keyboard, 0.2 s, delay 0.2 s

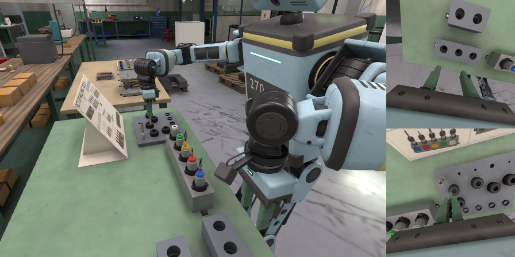R -194 431 925, 0 100 0, -31 0 95, 7. L 122 356 309, 0 100 0, -31 0 95, 46. Base. Camera 1413, 0 48 88, 100 -1 0

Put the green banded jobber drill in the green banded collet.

R> d28 r17 s33 x7
